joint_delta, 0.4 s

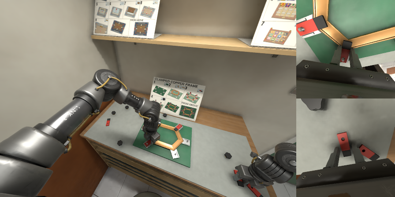R joints 79 76 -119 121 -56 -21 139, 302 -465 22, 0 0 -100, -18 -98 0, 36. L joints 93 -4 -127 95 -53 1 -37, 454 24 48, 0 1 -100, -70 -72 0, 23. Torso joints 846. Base. Camera 135 8 691, 76 8 -65, 10 -99 0

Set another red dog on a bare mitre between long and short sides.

R499500500499502500499464 L500500500500500500500477 B500500500
